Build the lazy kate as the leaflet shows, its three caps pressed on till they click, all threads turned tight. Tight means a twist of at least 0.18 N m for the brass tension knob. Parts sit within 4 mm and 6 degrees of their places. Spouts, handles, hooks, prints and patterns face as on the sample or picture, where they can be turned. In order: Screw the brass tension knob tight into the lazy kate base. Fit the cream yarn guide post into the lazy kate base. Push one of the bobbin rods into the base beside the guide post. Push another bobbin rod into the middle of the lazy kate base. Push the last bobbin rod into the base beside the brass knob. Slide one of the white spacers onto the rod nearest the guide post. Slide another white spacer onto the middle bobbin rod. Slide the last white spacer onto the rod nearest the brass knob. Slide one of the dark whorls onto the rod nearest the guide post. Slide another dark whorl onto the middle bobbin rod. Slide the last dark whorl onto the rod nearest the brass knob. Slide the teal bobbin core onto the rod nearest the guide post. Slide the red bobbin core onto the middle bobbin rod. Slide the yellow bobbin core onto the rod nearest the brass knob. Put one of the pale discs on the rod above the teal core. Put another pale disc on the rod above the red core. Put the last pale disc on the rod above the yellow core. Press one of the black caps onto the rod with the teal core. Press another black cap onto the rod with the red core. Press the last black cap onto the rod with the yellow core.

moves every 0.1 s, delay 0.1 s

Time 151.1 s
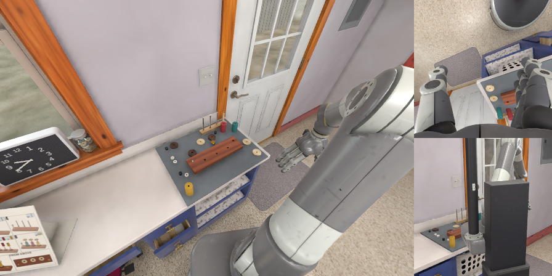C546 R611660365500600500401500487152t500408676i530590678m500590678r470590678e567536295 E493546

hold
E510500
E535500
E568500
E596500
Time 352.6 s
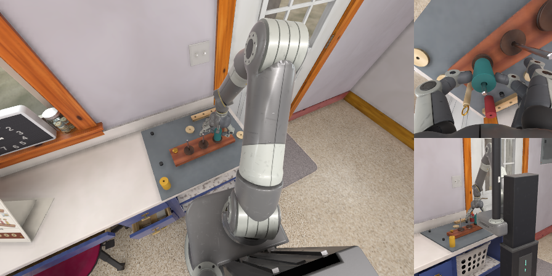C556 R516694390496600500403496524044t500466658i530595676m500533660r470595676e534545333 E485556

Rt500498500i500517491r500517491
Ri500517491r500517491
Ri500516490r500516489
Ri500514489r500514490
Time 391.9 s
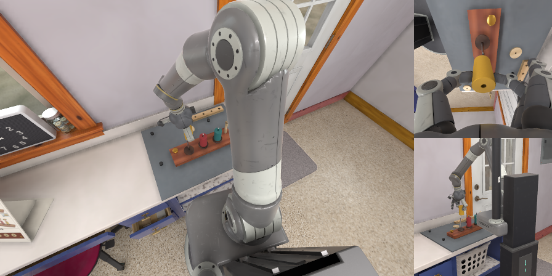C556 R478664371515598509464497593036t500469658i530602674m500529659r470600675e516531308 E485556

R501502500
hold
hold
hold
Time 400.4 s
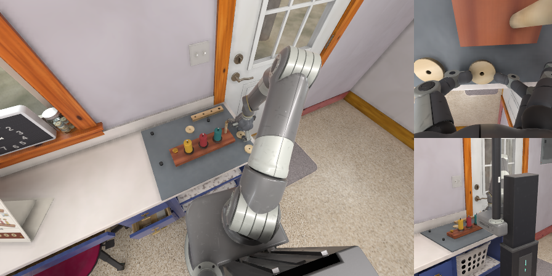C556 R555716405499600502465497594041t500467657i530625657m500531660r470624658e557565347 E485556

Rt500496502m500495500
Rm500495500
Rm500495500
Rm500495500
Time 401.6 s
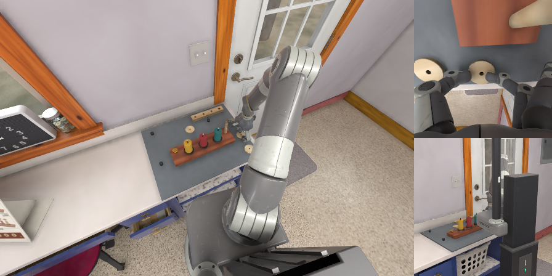C556 R555716405499600503465497594025t500465658i530625657m500513660r470624658e557565347 E485556

Rm500495500
Rm500495500
Rt500499500m500499499
Rt500501499i500497502m500497498r500499501
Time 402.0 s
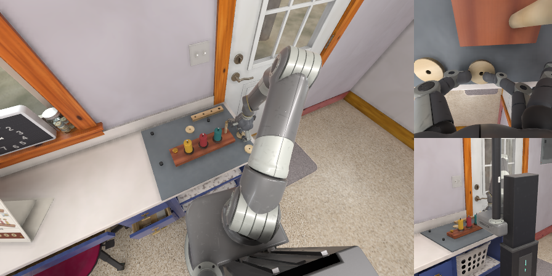C556 R555716405499600503465497594020t500465658i530625657m500509660r470624658e557565347 E485556

Rt500504498i500493506m500494496r500495505
Rt500504498i500493506m500493496r500491508
Ri500492506r500491507
Ri500492506r500492506
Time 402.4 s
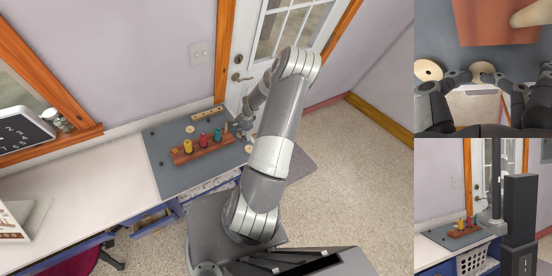C556 R555716405499600503465497594010t500468656i530616664m500502656r470616665e557565347 E485556

Ri500492506m500499500r500492506
Rt500498502i500510492m500504504r500510491
Rr500512490
Rm500504504
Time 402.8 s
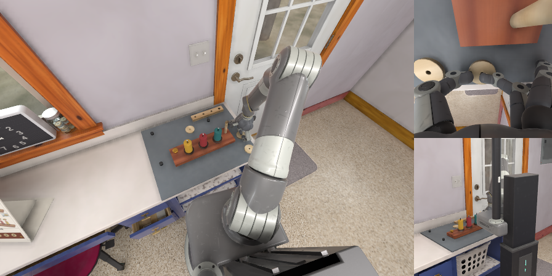C556 R555716405499600503465497594014t500468657i530622659m500505659r470621660e557565347 E485556

Rt500498501
hold
Rt500497501
Rt500496503i500499501m500497498r500499501
Rt500498502i500495505m500494496r500493506
Rt500501502i500493506m500492495
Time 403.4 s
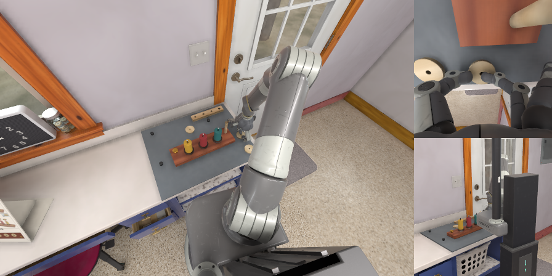C556 R555716405499600503465497594015t500467658i530624657m500505659r470624657e557565347 E485556

Rt500501501i500492506r500492506
Rt500502500i500490507r500492506
Ri500493505m500499500r500492506
Rt500501499i500497502r500492505
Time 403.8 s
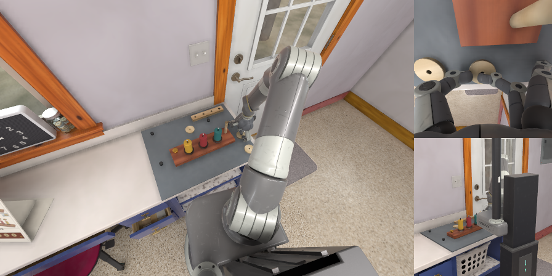C556 R556716405499600503465497594007t500468658i530610669m500498655r470614665e557565347 E485556

Rr500492505
Ri500502499r500492505
Rr500492505
Rr500492505
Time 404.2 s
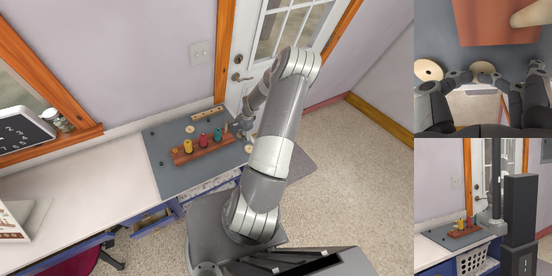C556 R555716405499600503465497594006t500469657i530606672m500499656r470605671e557565347 E485556

Rr500493503
hold
Rr500497501
Rr500496502
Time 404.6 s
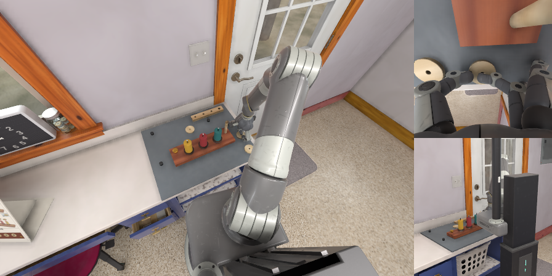C556 R555716405499600503465497594006t500469657i530608670m500499656r470598675e557565347 E485556

hold
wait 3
R500493500
R500486500t500499501
R500485500t500498502i500504497m500509504r500506497
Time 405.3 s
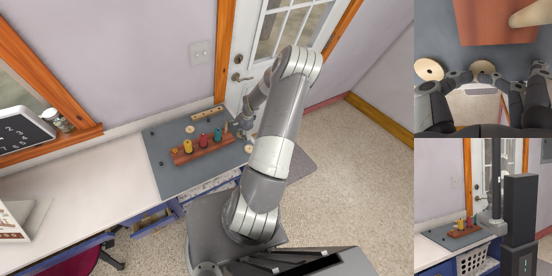C556 R556712405499600503465497594006t500469657i530608670m500499656r470595676e557563346 E485556

R500489499t500494504i500511492m500526508r500517491
R500493500t500492505m500536509r500523486
Ri500509493m500531506r500521486
Ri500506495m500519502
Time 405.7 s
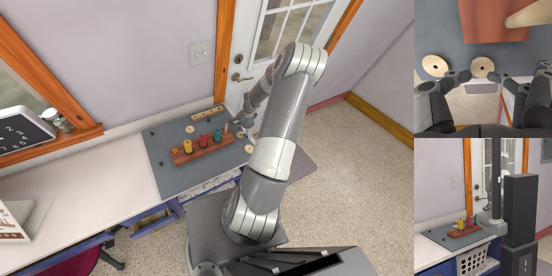C556 R556710404499600503465497594047t500462662i530618663m500532665r470619662e557561344 E485556

Ri500505496r500509493
Ri500505496
Ri500504496
Ri500503497
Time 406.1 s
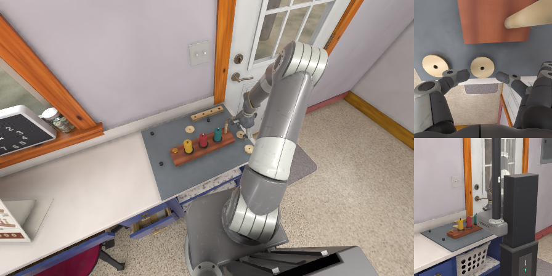C556 R556710404499600503465497594053t500460663i530622659m500537665r470623659e557561344 E485556

Ri500503497
R500502500i500505496
R500508501
R499514501i500503497
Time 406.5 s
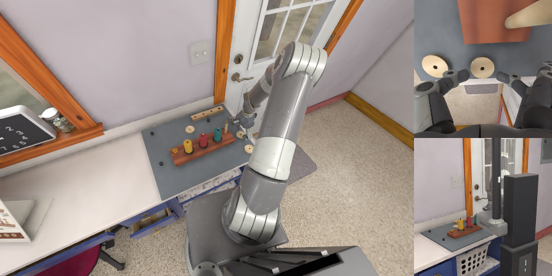C556 R556711405499600503465497594053t500460663i530624657m500537665r470623659e557562345 E485556

R499514500
R500511500
R501506499
hold
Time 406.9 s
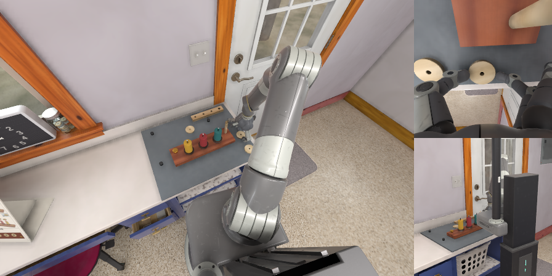C556 R555716405499600503465497594053t500461662i530625657m500537665r470623659e557565347 E485556

Rm500496495
hold
Rm500496496
Rm500501500
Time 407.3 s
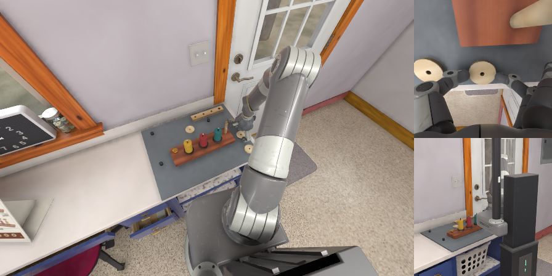C556 R555716405499600503465497594050t500460662i530625657m500534661r470623659e557565347 E485556

Rt500503499i500498502m500497500r500501499
Rt500506499i500493506m500494499r500497502
Rt500506499m500492498r500493506
Rt500506497i500493506m500491496r500492506
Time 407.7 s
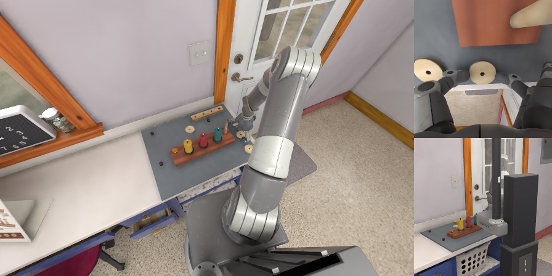C556 R555716405499600503465497594050t500462662i530620661m500535661r470618663e557565347 E485556

Rt500506497i500492506m500490496r500494505
Ri500492506r500494504
Ri500492506m500490496r500493505
R500499500i500492505
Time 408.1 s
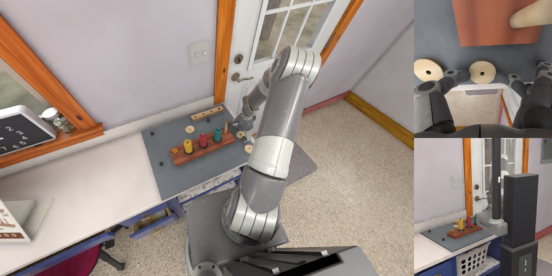C556 R556716405499600503465497594049t500462661i530612667m500534661r470610669e557565347 E485556

R499490500i500492505r500494503
R497479499i500493504r500498501
R492465497i500493504r500499501e497476483
R486455495i500494503r500495502e494470477
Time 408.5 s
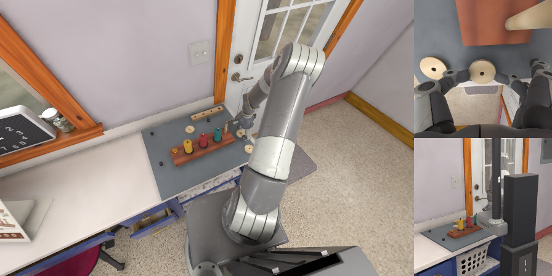C556 R554707404499600503465497594049t500462661i530603673m500534660r470606671e556559343 E485556

R483450494r500496502
R481450494i500497501r500499500
R479452493i500496501r500497501
R476454491
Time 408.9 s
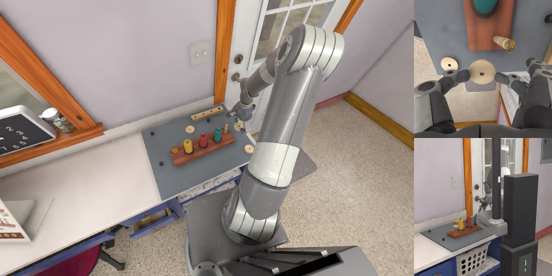C556 R546686401499600503465497594049t500462661i530598675m500534660r470602673e551545330 E485556

R468464489i500497501r500495502
R460475487r500495502
R460486487
R466494488
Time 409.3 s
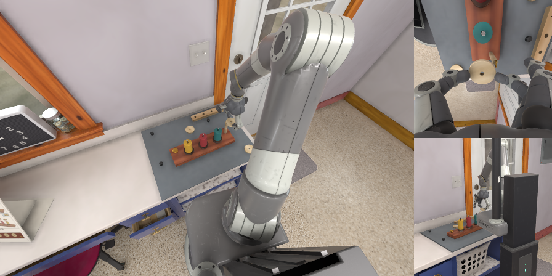C556 R528673395499600503465497594049t500462661i530595676m500534660r470596676e543537322 E485556

R476499491
R485502495
R493502498
hold
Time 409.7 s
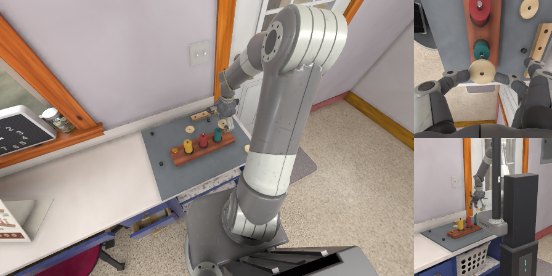C556 R523674393499600503465497594049t500462661i530595676m500534660r470595676e539536321 E485556

hold
hold
hold
R493503497
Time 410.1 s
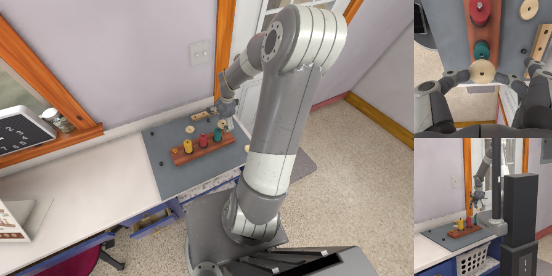C556 R523674393499600503465497594049t500462661i530595676m500534660r470595676e539536321 E485556

R487506494499500500500
R485507493
R488506495
R494504497
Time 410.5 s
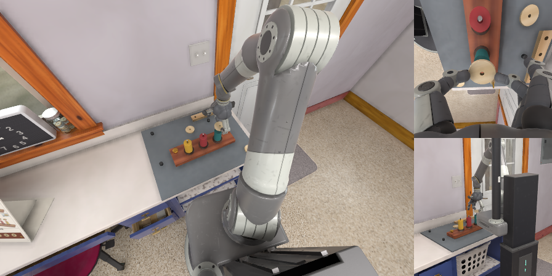C556 R517677390499600502465498594049t500462661i530595676m500534660r470595676e537537322 E485556

R498504499
R500504500
R501504500
R501504500
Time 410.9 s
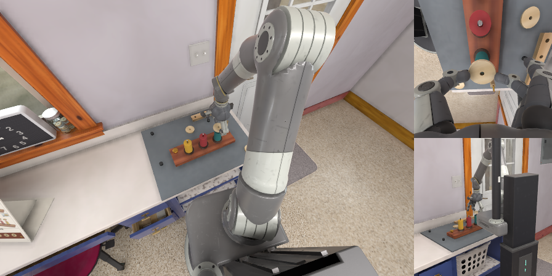C556 R517678390499600502465498594049t500462661i530595676m500534660r470595676e537538323 E485556

R500504500
hold
hold
Rt500507496m500490496
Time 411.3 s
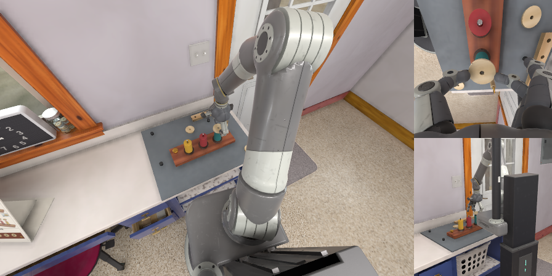C556 R517679390499600502465498594048t500462661i530595676m500533660r470595676e537538324 E485556

hold
R500501500
R500504500
R500508500
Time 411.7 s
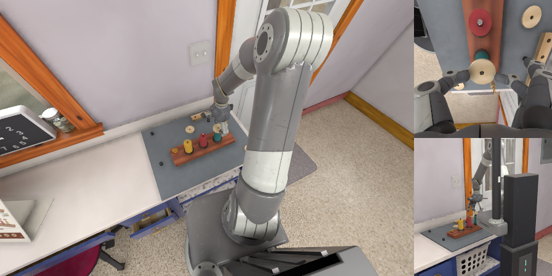C556 R517680390499600502465498594048t500461660i530595676m500533660r470595676e537538325 E485556

R500509500
R500508500t500505498m500492497
R500505499t500502499m500497499
Rt500499501m500501500
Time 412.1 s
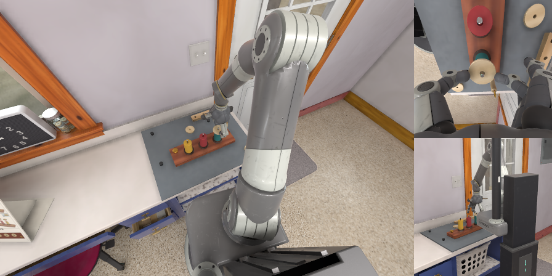C556 R517683390499600502465498594048t500462660i530595676m500533660r470595676e537540327 E485556

Rt500498503m500503502
Rt500496507m500504505
Rt500496507m500505506
Ri500502499m500504506r500502499
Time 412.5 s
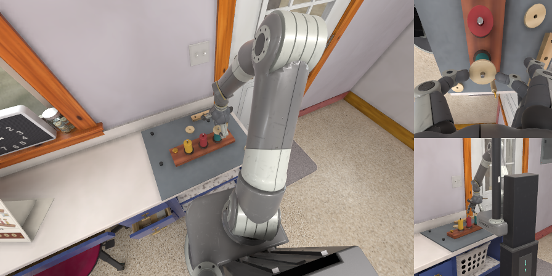C556 R517684390499600502465498594057t500458666i530595676m500538665r470595676e537540327 E485556

Rt500499501i500513493m500503504r500513493
Ri500520489r500517491
Rt500501499i500518490r500517490
Ri500514491r500515490
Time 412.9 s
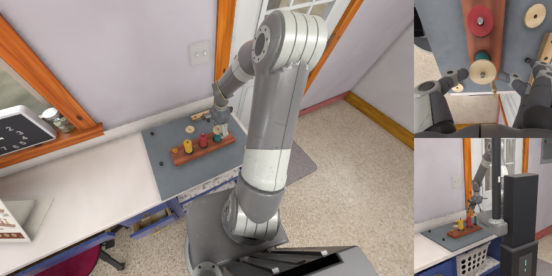C556 R517684390499600502465498594060t500457667i530612667m500540668r470610668e537540327 E485556

Ri500512491r500513490
Rr500510492
Ri500506495r500506495
Ri500503497
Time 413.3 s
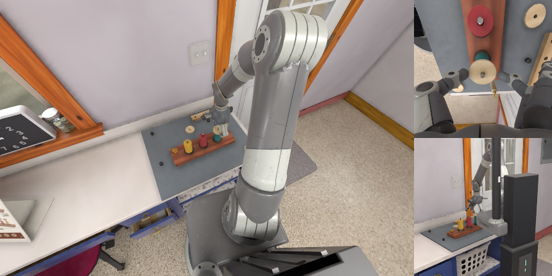C556 R517684390499600502465498594059t500458667i530623658m500541668r470623658e537540327 E485556

R500498500
R500491500r500501499
R500480500
R500466500
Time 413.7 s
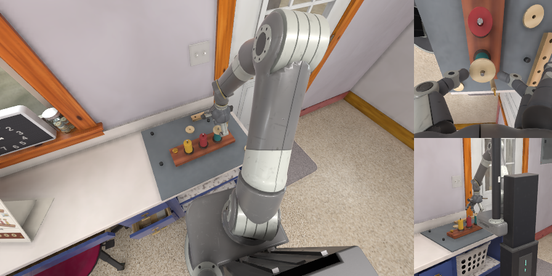C556 R517679390499600502465498594059t500458666i530624657m500540668r470624657e537538324 E485556

R504460499t500502497m500497496
R520473495499500501500t500502499i500499501m500497499r500499501
R537492491499500502500t500504499i500496504m500493499r500496504
R547505490498500503500t500501498i500501500m500499500r500500501
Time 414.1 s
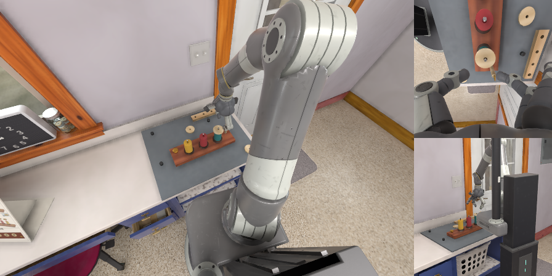C556 R528668387497600501465498594052t500461665i530623658m500536667r470623658e540533314 E485556

R549510489498500504500t500501500i500499501m500497498r500499501
R548512488499500504500t500502500i500497503m500495497r500497502e527503497
R547514488499500503500t500498500i500501499m500502498r500501499
R544520489499500502500t500500499m500501500
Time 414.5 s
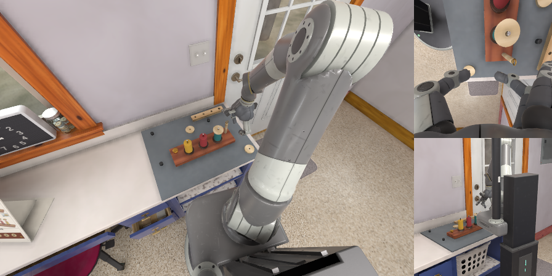C556 R546673383492600500465497593048t500462664i530621660m500533664r470619662e551534313 E485556

R537527491499500502500t500499498m500504500r500505496
R528537493499501502500r500505496
R520544496
R515547497500500500500
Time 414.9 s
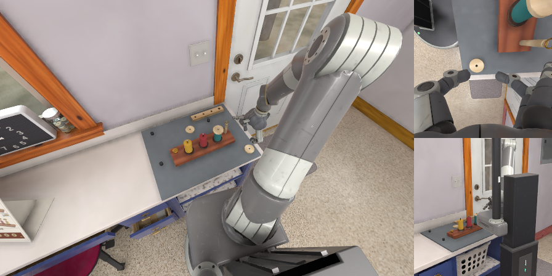C556 R559689380489599498465498594052t500461662i530625657m500537664r470623658e561542321 E485556

R514545496500500500500
R512539496r500502498
R510532497501500500500
R506522499
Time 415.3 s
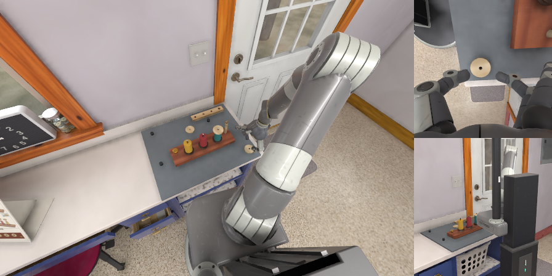C556 R564706378488599498465498594052t500461662i530625657m500537664r470623659e569552330 E485556

R504513499500500500500
R502506499r500503497
hold
hold
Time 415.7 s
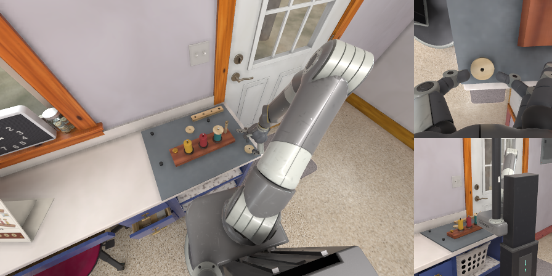C556 R566710378488599498465498594052t500461662i530625657m500537664r470623659e571555332 E485556

hold
hold
R500507500
R500515500
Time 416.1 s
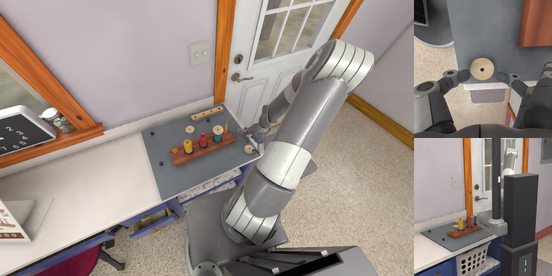C556 R566712378488599498465498594052t500461662i530625657m500537664r470622659e571556333 E485556

R500516501
R500512501
R500506500
hold
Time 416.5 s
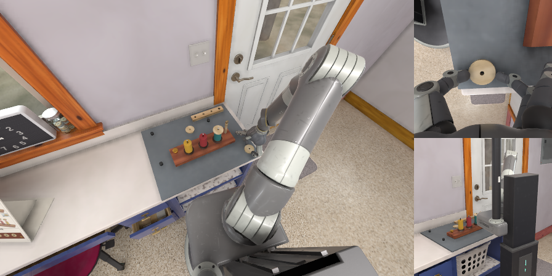C556 R566716378488599498465498594052t500461662i530625657m500537664r470622659e572559336 E485556

Rt500499500
Rm500496496r500502498
Rm500495496
hold
Rm500501500
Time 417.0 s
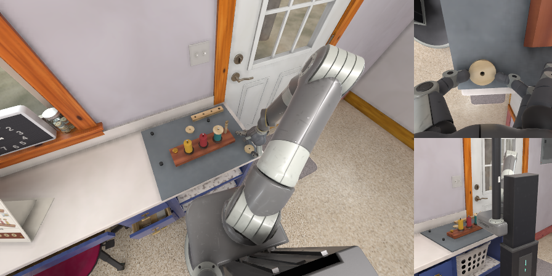C556 R566716378488599498465498594050t500461661i530625657m500534661r470621660e572559336 E485556

Rt500503499i500499501m500498499
Rt500506499i500495504m500495499r500499500
Rt500507498i500493506m500491497r500495504
Rt500506499i500493506r500492506
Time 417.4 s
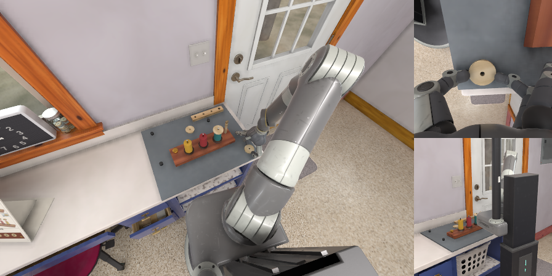C556 R566717378488599498465498594049t500462661i530622659m500534661r470619662e572559336 E485556

Rt500506498i500492506m500490496r500494505
Ri500492506r500496503
Ri500492506r500498501
R500499500i500492505
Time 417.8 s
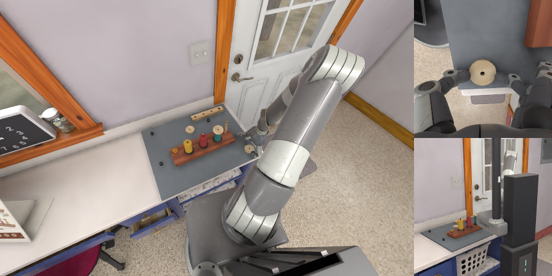C556 R566716378488599498465498594048t500462661i530613666m500534661r470610669e572559336 E485556

R499491500i500492505r500498501
R498480500r500496503
R494466500t500507496i500494503r500495503
R489456501
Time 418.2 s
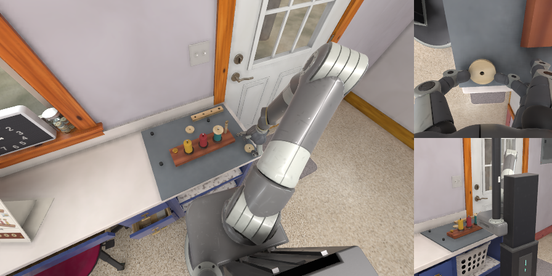C556 R565710378488599498465498594047t500462661i530605672m500533660r470607671e569553331 E485556

R486452501i500495503r500500499
R485452502i500495502m500490496r500499500
R484452501r500497501
R480454502r500494503
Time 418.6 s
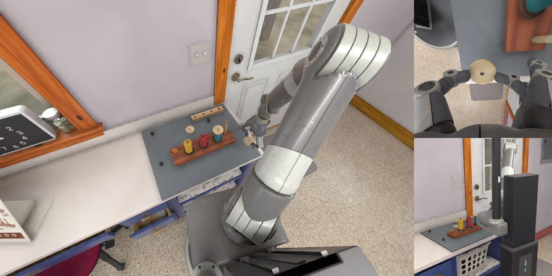C556 R558687379488599499465497594048t500462660i530597675m500533660r470603672e560540319 E485556

R471463503i500497501r500494503
R461473503r500494503
R454484504
R450492504
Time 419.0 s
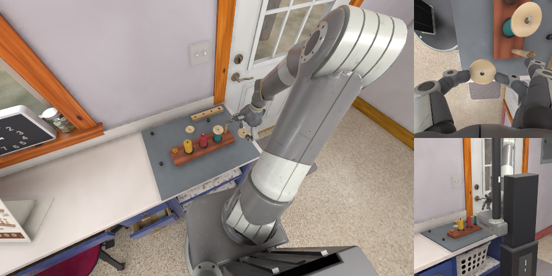C556 R545674380488599498465497594048t500462660i530595676m500533660r470597675e550534313 E485556

R449497504e487500505
R450500504e488501507
R451500504
R451500504
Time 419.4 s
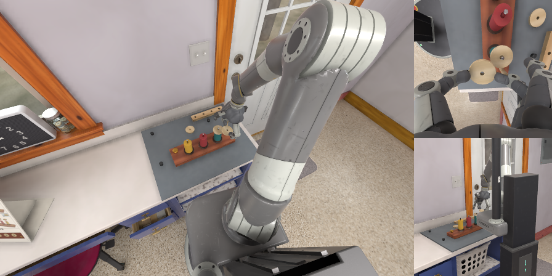C556 R522673381488599498465498594048t500462660i530595676m500533660r470596676e543534316 E485556

R457500503
R466500503
R477501502
R486502501
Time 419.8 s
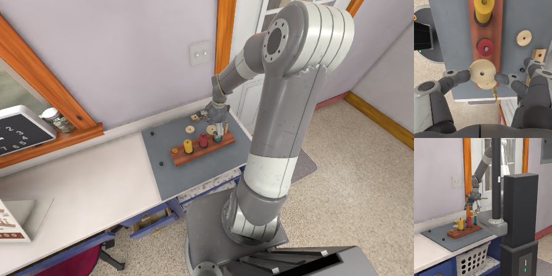C556 R505673383488599498465498594048t500462660i530595676m500533660r470596676e537535319 E485556

R493501501
R498500500
hold
hold
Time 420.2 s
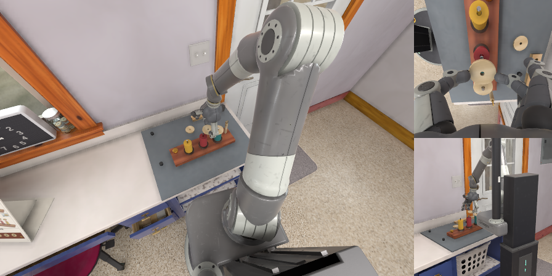C556 R502674383488599498465498594048t500462660i530595676m500533660r470596676e537535320 E485556

hold
R493503497500500498500
R485506494500500495500
R483507493500500494500
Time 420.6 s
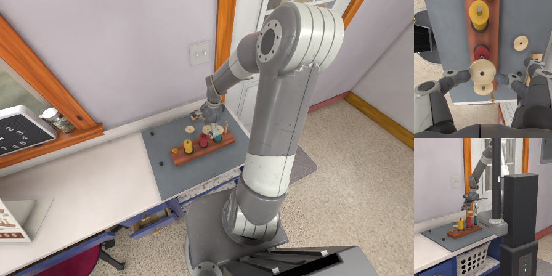C556 R500675382490599498465498594048t500462660i530595676m500533660r470596676e533536320 E485556

R487506494501500495500
R494505496
R498504499
R500504500
